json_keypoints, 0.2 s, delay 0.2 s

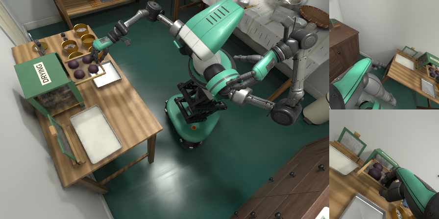R 694 -212 175, 44 9 -89, 87 21 45, 4, tips 16 37 124, 24 56 126, 5 55 125, -10 43 56, -21 39 53. L 244 286 432, 45 -63 -63, -65 -72 24, 96, tips 15 12 123, 21 -106 124, 4 -106 125, -13 -107 122, -28 -104 102. Base. Camera 699 576 891, -27 -43 -86, -91 41 8
{"right": {"points": [641.2, -223.0, 282.4, 683.4, -214.2, 169.8, 704.0, -209.3, 180.4], "thumb": [15.6, 36.8, 124.3], "index": [24.1, 55.9, 126.2], "middle": [4.9, 55.2, 125.5], "ring": [-10.3, 43.0, 56.4], "little": [-21.1, 38.7, 53.0]}, "left": {"points": [189.7, 360.9, 508.3, 206.3, 244.1, 446.2, 282.3, 327.2, 418.5], "thumb": [15.0, 12.0, 123.1], "index": [21.1, -105.7, 124.2], "middle": [3.9, -106.2, 125.3], "ring": [-12.6, -106.9, 121.5], "little": [-28.2, -104.4, 102.2]}, "base": [0.0, 0.0, 0.000]}

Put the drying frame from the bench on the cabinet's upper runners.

{"right": {"points": [662.8, -218.1, 282.7, 707.6, -209.0, 171.3, 724.9, -204.8, 180.4], "thumb": [17.5, 53.4, 118.3], "index": [21.4, 44.0, 121.3], "middle": [5.0, 43.0, 118.4], "ring": [-10.4, 43.2, 55.9], "little": [-20.5, 39.2, 53.5]}, "left": {"points": [189.4, 361.2, 508.2, 206.0, 244.4, 446.2, 282.0, 327.6, 418.4]}, "base": [0.0, 0.1, 0.000]}
